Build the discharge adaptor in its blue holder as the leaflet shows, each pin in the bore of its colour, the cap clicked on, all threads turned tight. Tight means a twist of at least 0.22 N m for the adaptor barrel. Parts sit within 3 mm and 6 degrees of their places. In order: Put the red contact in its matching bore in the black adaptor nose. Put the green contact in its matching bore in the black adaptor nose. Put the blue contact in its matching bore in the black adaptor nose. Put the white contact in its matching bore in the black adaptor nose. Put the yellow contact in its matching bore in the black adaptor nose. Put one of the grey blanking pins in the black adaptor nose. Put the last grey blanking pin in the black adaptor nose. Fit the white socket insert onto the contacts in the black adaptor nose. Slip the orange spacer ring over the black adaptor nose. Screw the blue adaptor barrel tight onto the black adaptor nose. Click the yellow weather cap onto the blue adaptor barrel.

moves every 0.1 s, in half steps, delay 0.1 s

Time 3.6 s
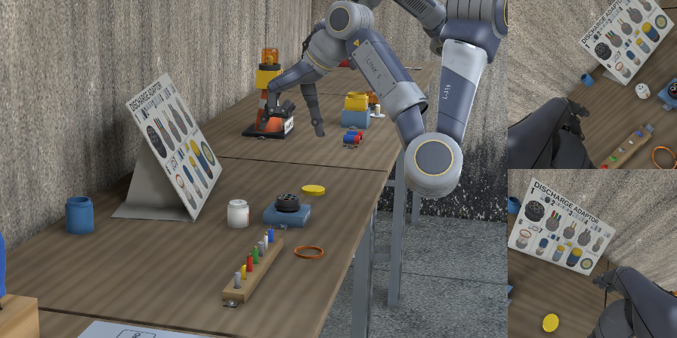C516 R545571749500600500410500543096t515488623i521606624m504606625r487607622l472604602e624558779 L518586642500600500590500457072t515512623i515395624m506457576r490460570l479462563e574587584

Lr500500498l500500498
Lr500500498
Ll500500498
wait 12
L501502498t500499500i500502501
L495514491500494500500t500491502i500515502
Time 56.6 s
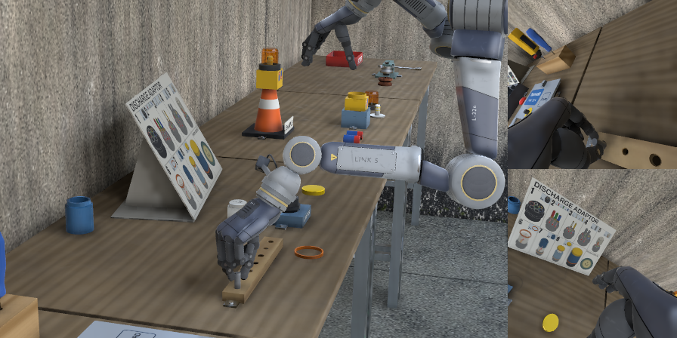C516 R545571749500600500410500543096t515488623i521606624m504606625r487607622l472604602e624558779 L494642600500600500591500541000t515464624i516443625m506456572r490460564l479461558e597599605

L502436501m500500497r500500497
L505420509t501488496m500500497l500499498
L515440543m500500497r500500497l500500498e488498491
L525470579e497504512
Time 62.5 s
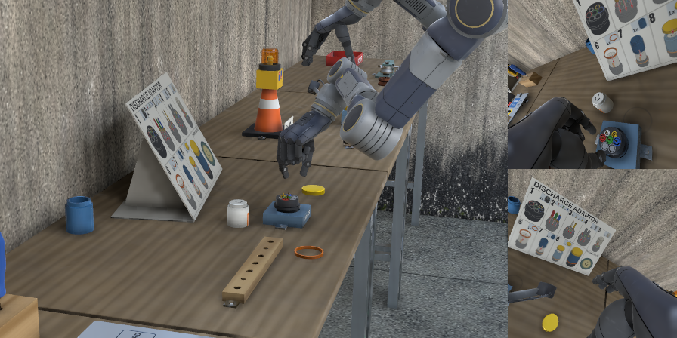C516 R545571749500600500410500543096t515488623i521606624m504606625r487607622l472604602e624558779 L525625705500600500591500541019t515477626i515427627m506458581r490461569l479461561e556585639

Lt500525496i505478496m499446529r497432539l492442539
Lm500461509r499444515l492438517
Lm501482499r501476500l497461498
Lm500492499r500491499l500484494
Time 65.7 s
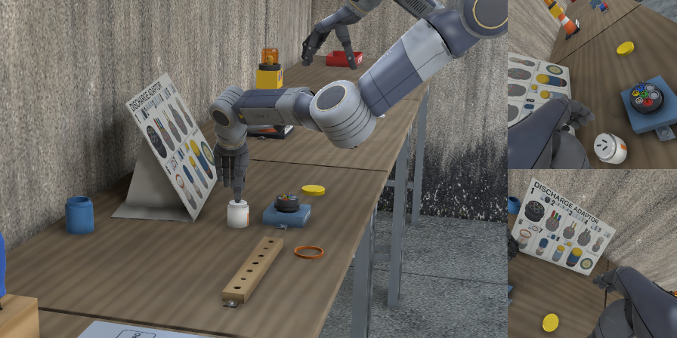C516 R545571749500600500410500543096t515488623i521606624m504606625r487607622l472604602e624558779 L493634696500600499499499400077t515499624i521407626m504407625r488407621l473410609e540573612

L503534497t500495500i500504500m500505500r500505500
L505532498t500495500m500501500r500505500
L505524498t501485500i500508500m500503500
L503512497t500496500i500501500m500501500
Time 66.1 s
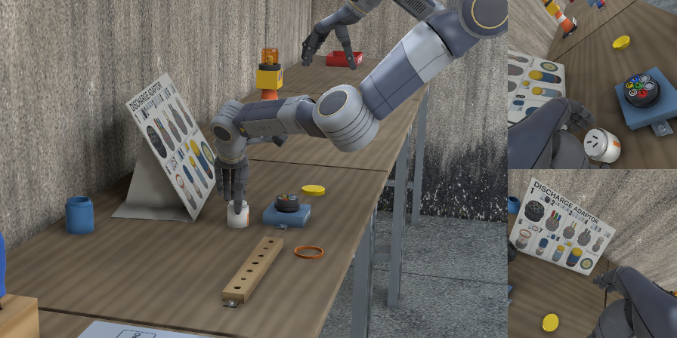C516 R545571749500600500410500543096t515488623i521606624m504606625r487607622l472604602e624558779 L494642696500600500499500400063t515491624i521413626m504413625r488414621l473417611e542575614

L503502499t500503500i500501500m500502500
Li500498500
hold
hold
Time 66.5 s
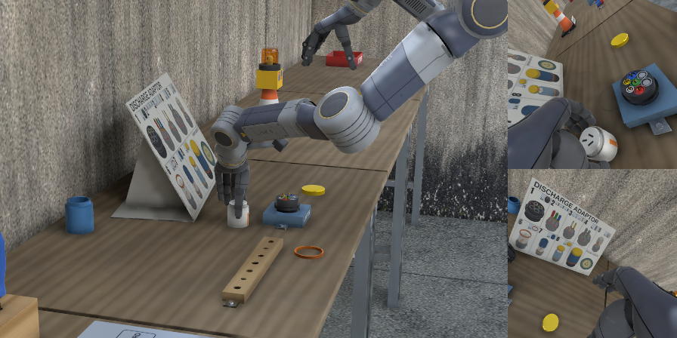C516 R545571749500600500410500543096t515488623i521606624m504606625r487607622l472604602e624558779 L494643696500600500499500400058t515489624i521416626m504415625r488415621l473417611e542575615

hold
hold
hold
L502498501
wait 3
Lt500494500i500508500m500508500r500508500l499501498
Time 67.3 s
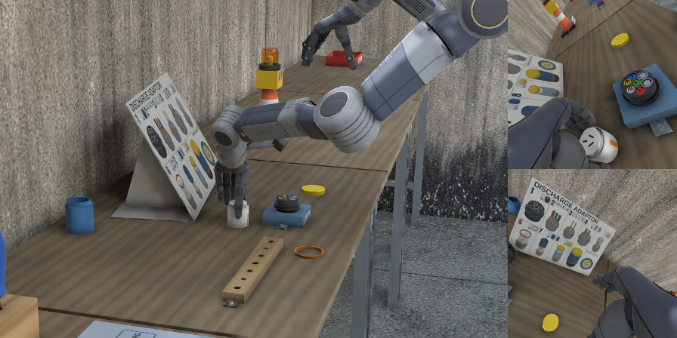C516 R545571749500600500410500543096t515488623i521606624m504606625r487607622l472604602e624558779 L494643696500600500499500400060t515490624i521416626m504415625r488415621l473417611e542575615

Li500511500m500511500r500511500l499504498
Lt500494500i500505500m500505500r500505500l500505498
Lt500496500i500504500m500504500r500504500
Lt500496500m500502500l500503500
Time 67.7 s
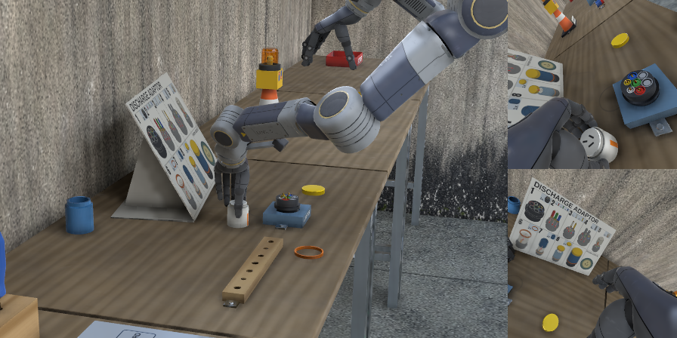C516 R545571749500600500410500543096t515488623i521606624m504606625r487607622l472604602e624558779 L494643696500600500499500400045t515484624i521424626m504424625r488424622l473421609e542575615

Lt500496500
Lt500494499i500504499r500505500l500506500
Lt501481497i500511498m500504499
Lt502472493i499516497m500508498
Lt502476494i499514497m500507498
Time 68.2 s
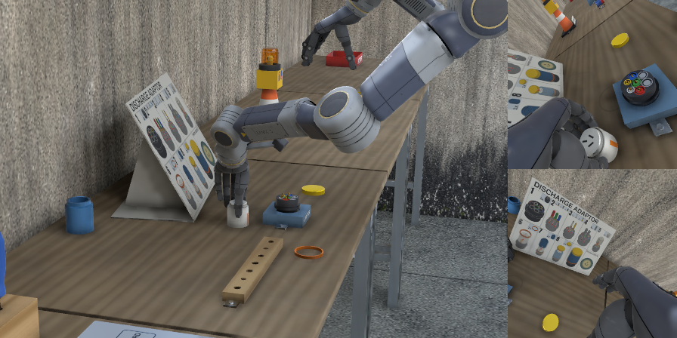C516 R545571749500600500410500543096t515488623i521606624m504606625r487607622l472604602e624558779 L494643696500600500499500400041t515482624i521426625m504425625r488429622l473427609e542575615

L503490499t502480495m500509498r500503500l500503500e493492497
L503476497t502485497i500512498m500507499e491488490
L507454498500498500500t501489498i500509498m500505499
L514430501500496500500t501492499i500507499m500504499
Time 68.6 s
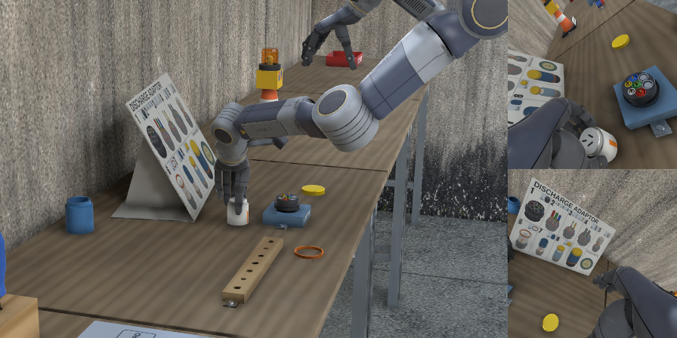C516 R545571749500600500410500543096t515488623i521606624m504606625r487607622l472604602e624558779 L494641696500600500499500400040t515480624i521426626m504425626r488432622l472430609e541574614

L526418506500496500500t500494499i499506499
L539416509500494500500t500495499i500505499m500503499
L557434514500492500500t500496500i500504500e499492476
L574460520500492500500e505500481
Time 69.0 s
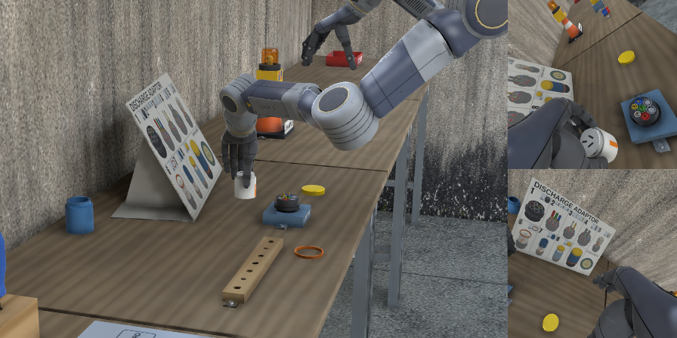C516 R545571749500600500410500543096t515488623i521606624m504606625r487607622l472604602e624558779 L499625697500600500502500400041t515482624i521426625m504426625r488433621l472430609e541572607

L582490522500494500500t501492499i500505499
L578518520500494500500t501493499i500504499
L562530516t501494499i499503499m501502500
L541528512501498498500t500495500
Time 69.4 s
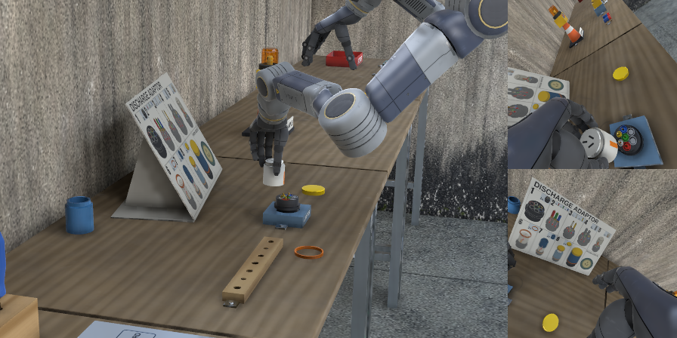C516 R545571749500600500410500543096t515488623i521606624m504606625r487607622l472604602e624558779 L516622702499600500508500400041t515483624i521427625m504426625r488433621l472430609e544575604

L522520504
L511508500t500493499
L503500499t500493499i500504500
Lt500495499i500503500
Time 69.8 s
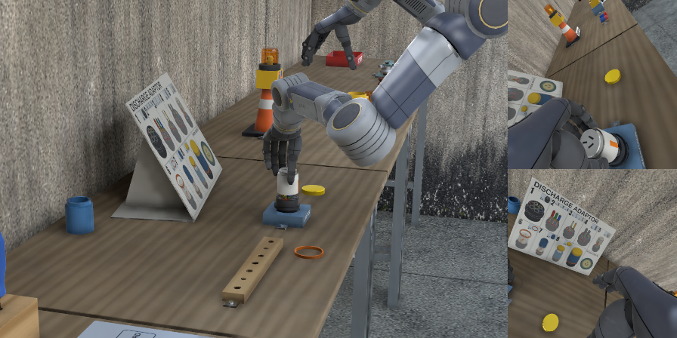C516 R545571749500600500410500543096t515488623i521606624m504606625r487607622l472604602e624558779 L521626704500600500509500400042t515483625i521426625m504426626r488433621l472430609e547578604

hold
L502500501497500501500t500497499m500502499
L503502503496498505500t500497500i500502500
L505506504496496505500t500496500i500503500
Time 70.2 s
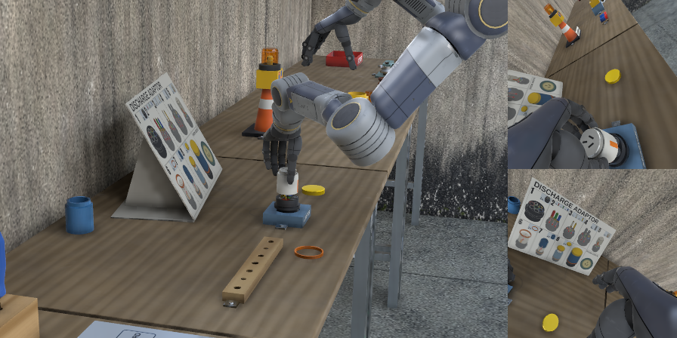C516 R545571749500600500410500543096t515488623i521606624m504606625r487607622l472604602e624558779 L521626704500600499509499400042t515483624i521426626m504426626r488433621l472430609e547578605

L506510502t500492499i500504499
L502512501499500502500
L501512498t501494499i500503499
L503508499
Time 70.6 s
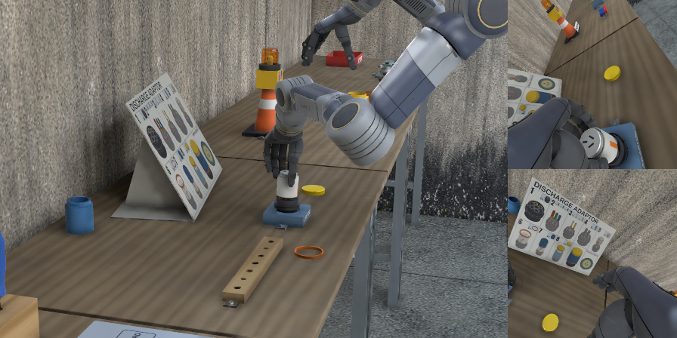C516 R545571749500600500410500543096t515488623i521606624m504606625r487607622l472604602e624558779 L522629705497600497510498401041t515483624i521426626m504426625r488433621l472430609e547579606

Lt501493499i500504499
Lt500490499i500505499m500503499
Lt501489498i500506499
Lt501488498m500504499
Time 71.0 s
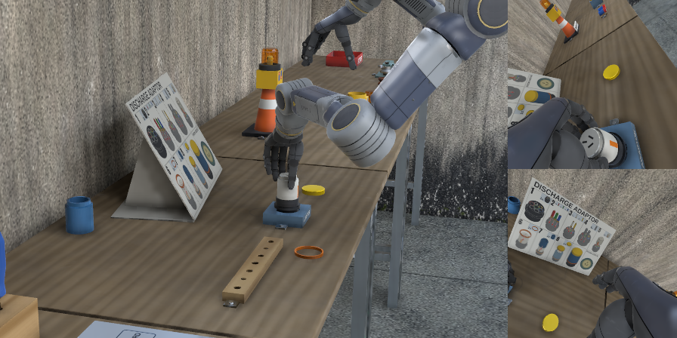C516 R545571749500600500410500543096t515488623i521606624m504606625r487607622l472604602e624558779 L522630705497600497510498401041t515483624i521426625m504426625r488433621l472430609e547579606

L501500498t500494500i500503500m500502500
Lt500501500i499500500m500501500
Lt500502500i500499500m500498500r500498500l500498500
Lt500503500i500497500m500497500r500497500l500497500
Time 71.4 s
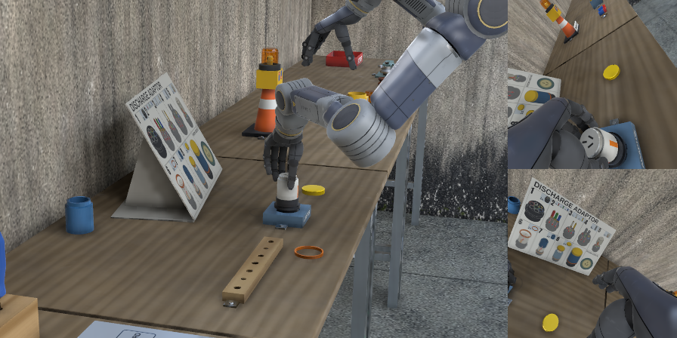C516 R545571749500600500410500543096t515488623i521606624m504606625r487607622l472604602e624558779 L521630705497600498510498401042t515483624i521426625m504426625r488433621l472430609e547579606

Lt500503500i500496500m500495500r500495500l500495500
Lt500507500i500492500m500492500r500488500l500488500
Lt500509500i500489500m500490500r500485500l500483500
Lr500486500
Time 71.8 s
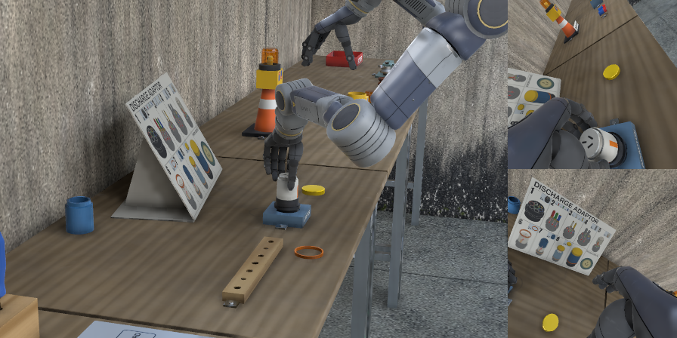C516 R545571749500600500410500543096t515488623i521606624m504606625r487607622l472604602e624558779 L521630705497600497510498401051t515487624i521421625m504420625r488426622l472424609e547579606

hold
Lt500501500
hold
hold
L503490499
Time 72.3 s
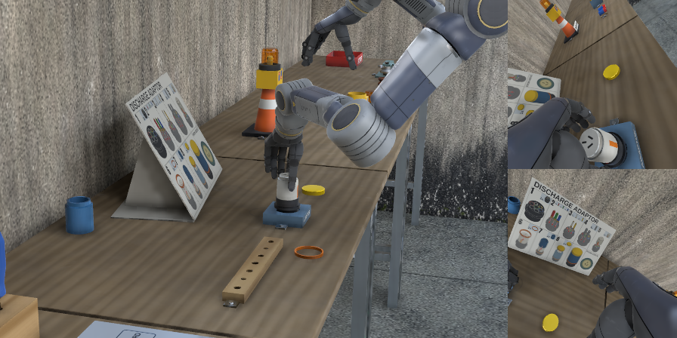C516 R545571749500600500410500543096t515488623i521606624m504606625r487607622l472604602e624558779 L521630705497600497510498401066t515494624i521413625m504413625r488412622l472410609e547579606

L503472499
L497450490500502500500e480478492
L491430479500508500500
L480434458500518500500
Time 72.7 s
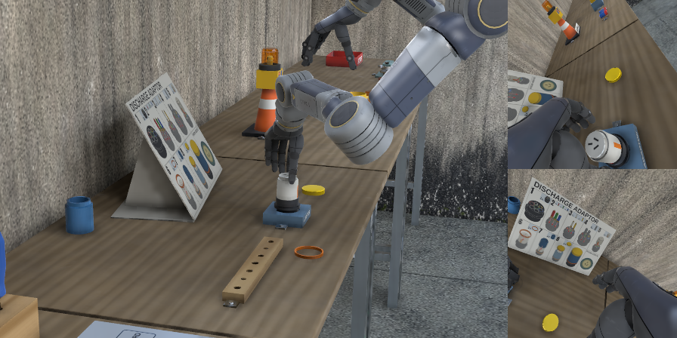C516 R545571749500600500410500543096t515488623i521606624m504606625r487607622l472604602e624558779 L521624704497600498510498400066t515494624i521413625m504413625r488412622l472410609e545577605

L470456434501528498500
L473484422501534498500
L488510422501536498500
L505528427501536498500
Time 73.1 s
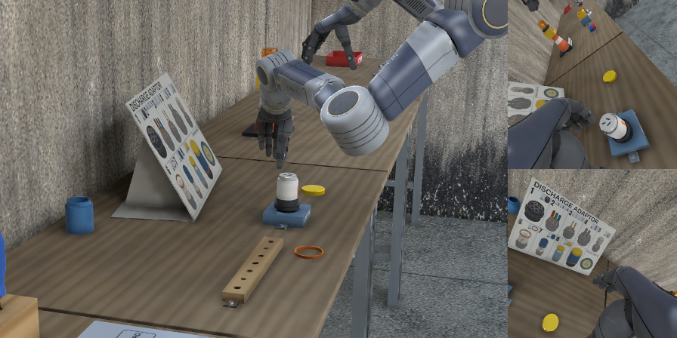C516 R545571749500600500410500543096t515488623i521606624m504606625r487607622l472604602e624558779 L516614692497600499490498400066t515494624i521413625m504413625r488412622l472410609e544572597

L516536433501536498500
L522540440498536499500e516502476
L523542442498536499500
L525544441500536500500
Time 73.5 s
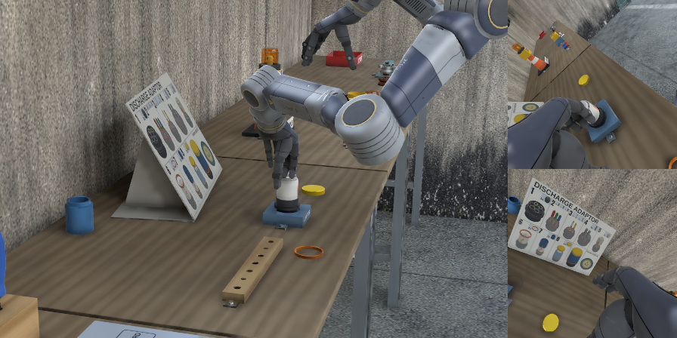C516 R545571749500600500410500543096t515488623i521606624m504606625r487607622l472604602e624558779 L518622677498600500464499407066t515494624i521413625m504413625r488412622l472410609e549574590

L530548441501536498500
L531550439499534497500
L533552438498532499500
L530546445498526499500
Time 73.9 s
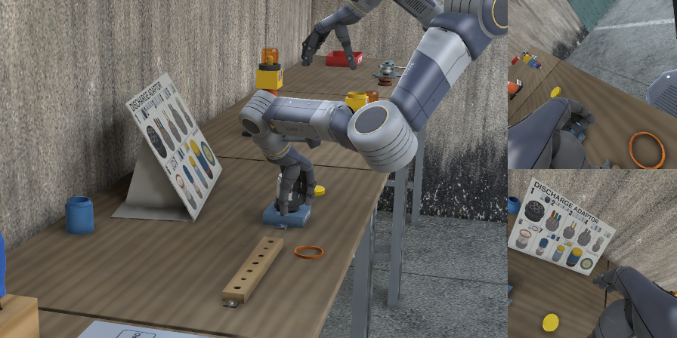C516 R545571749500600500410500543096t515488623i521606624m504606625r487607622l472604602e624558779 L524633664499600501440500420066t515494624i521413625m504413625r488412622l472410609e554576586

L522534459498518499500e511502487
L514520475500510500500e504498491
L506508490
hold
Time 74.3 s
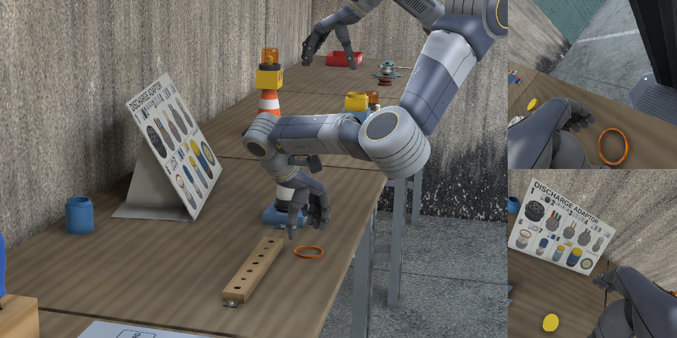C516 R545571749500600500410500543096t515488623i521606624m504606625r487607622l472604602e624558779 L529641654500600500429500430066t515494624i521413625m504413625r488412622l472410609e558577583

hold
hold
L503514499
L503530499
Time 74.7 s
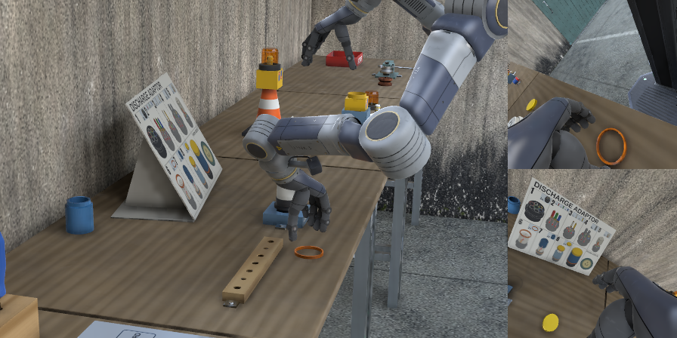C516 R545571749500600500410500543096t515488623i521606624m504606625r487607622l472604602e624558779 L529641654500600500429500430066t515494624i521413625m504413625r488412622l472410609e558577583

L504538500501500498500
L504536500
L504526500
L503516499
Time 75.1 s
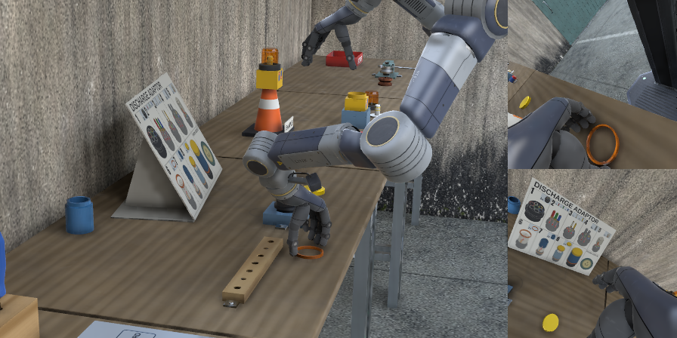C516 R545571749500600500410500543096t515488623i521606624m504606625r487607622l472604602e624558779 L529649654501600501429501430066t515494624i521413625m504413625r488412622l472410609e559580585

L501508498
hold
hold
Lm500499500
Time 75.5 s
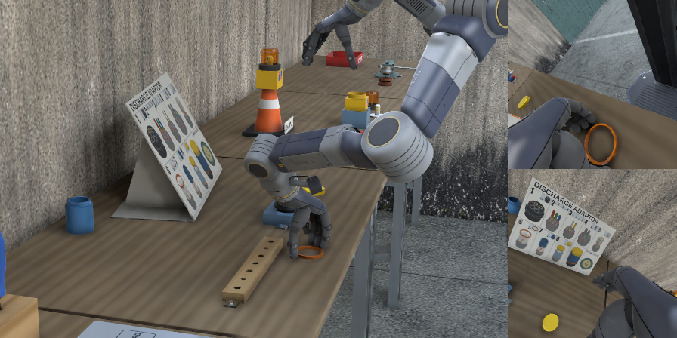C516 R546571749500600500410500543096t515488623i521606624m504606625r487607622l472604602e624558779 L529650654500600501429501430066t515494624i521413625m504413625r488412622l472410609e559580586

Lt500495500i500504500m500504500r500504500l500505500
L501504498t500494500i500505500m500505500r500505500l500506500
L501502498r500505500l500505500
Lt500494500i500505500m500505500r500505500l500504500
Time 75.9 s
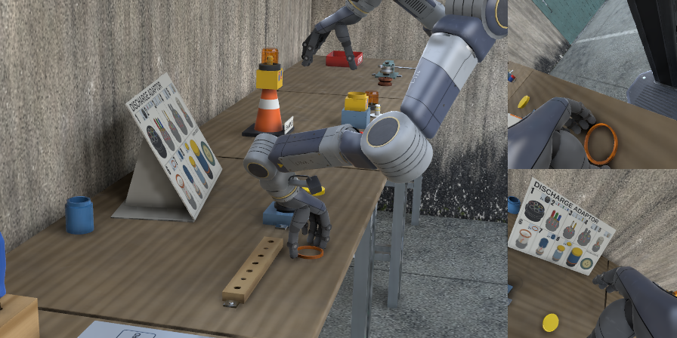C516 R545571749500600500410500543096t515488623i521606624m504606625r487607622l472604602e624558779 L529650654501600500429501430062t515493624i521415625m504416625r488416622l472416609e559580586

Lt500494500i500505500m500505500r500504500
L503502499i500505500
Lt500494500i500505500
hold
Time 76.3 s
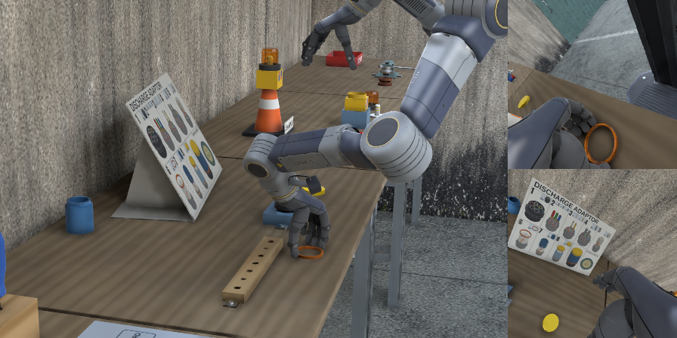C516 R545571749500600500410500543096t515488623i521606624m504606625r487607622l472604602e624558779 L529650654501600500429501430054t515489624i521419625m504421625r488421622l472419609e559580586

Lt500498500i500501500r500505500l500504500
Lt500498500
Ll500504500
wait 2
L503498499
L503494499
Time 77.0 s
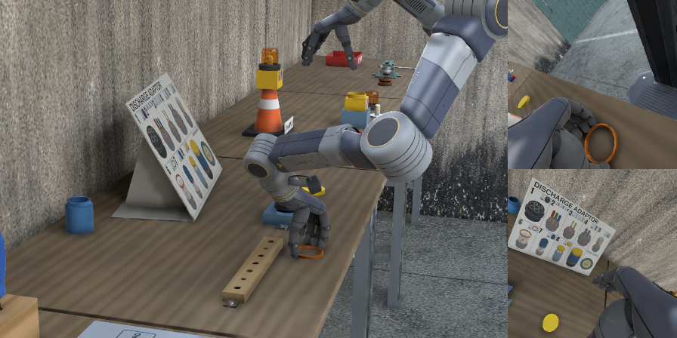C516 R545571749500600500410500543096t515488623i521606624m504606625r487607622l472604602e624558779 L529650654501600500429501430054t515489624i521419625m504421625r488425622l472424609e559580586

L503488499
L503484499
L503482499
L500482500
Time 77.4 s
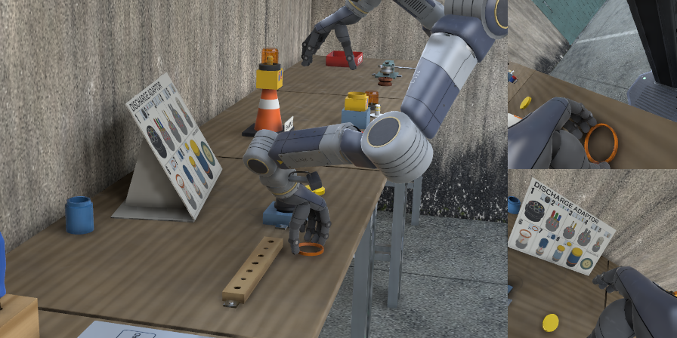C516 R545571749500600500410500543096t515488623i521606624m504606625r487607622l472604602e624558779 L529648654501600501429501430054t515489624i521419625m504421625r488425622l472424609e559580585

L500482500
L503482499
L503488499
hold
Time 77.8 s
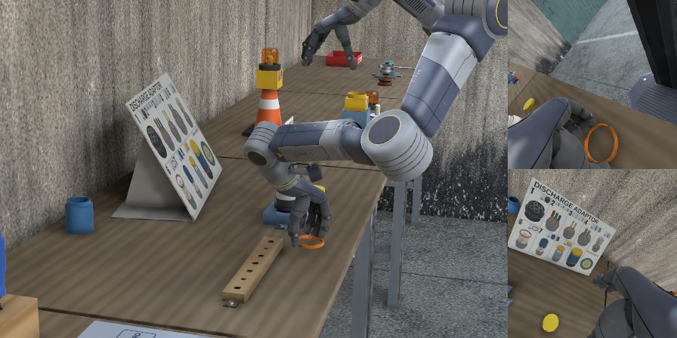C516 R545571749500600500410500543096t515488623i521606624m504606625r487607622l472604602e624558779 L529644654501600501429501430054t515489624i521419625m504421625r488425622l472424609e559579584

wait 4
L502500501
hold
hold
hold
L505486510e491492501
L506472524500498500500e486490503
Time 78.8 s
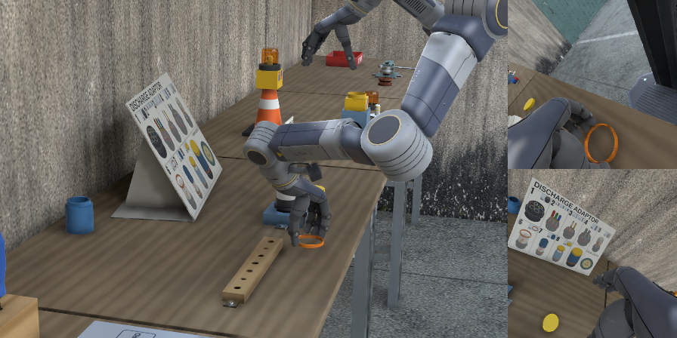C516 R545571749500600500410500543096t515488623i521606624m504606625r487607622l472604602e624558779 L529644654501600501429501430054t515489624i521419625m504421625r488425622l472424609e559579584

L510452540500494500500e482490508
L510436556500492500500
L512426563499490502500
L512424567499488502500
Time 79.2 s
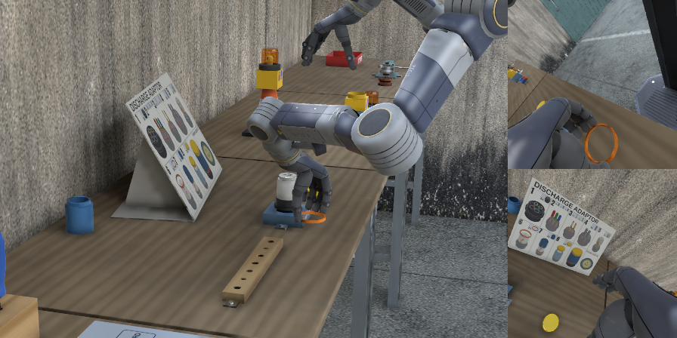C516 R545571749500600500410500543096t515488623i521606624m504606625r487607622l472604602e624558779 L531632665501600500432500427054t515489624i521419625m504421625r488425622l472424609e555577585

L511426569500488500500
L508430572500488500500e456478536
L499442579500486500500e451474547
L488458584500486500500e453474559
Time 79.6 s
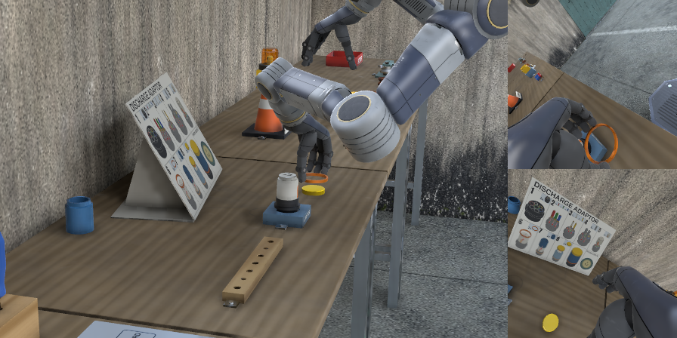C516 R545571749500600500410500543096t515488623i521606624m504606625r487607622l472604602e624558779 L532616681500600499439499421054t515489624i521419625m504421625r488425622l472424609e547573592

L475484585502488501500
L465508579502490501500
L464526559500492500500
L467534541499494502500
